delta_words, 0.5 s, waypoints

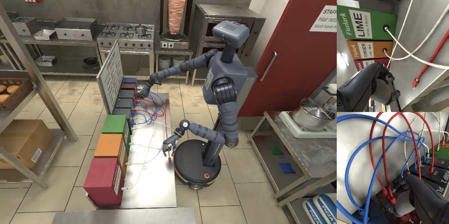R -200 916 1151, -70 63 34, 4 50 -87, 18, tips 15 24 124, 15 70 125, 7 43 74, -10 41 66, -21 39 59. L 60 920 544, 5 68 -73, 100 2 8, 18, tips 15 -24 124, 15 -70 126, 7 -44 74, -10 -40 66, -21 -39 60. Base. Camera 1002, 4 70 72, 100 -6 0

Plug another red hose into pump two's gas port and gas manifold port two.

R right 0 tipaway 0 open 1t500501499i500500500m500500500r500500499l500500500 L right 13 down 9 near 16 ccw 4 tipright 1 open 1t500500500i500500500m500500500r500500500l501500500 B501500501
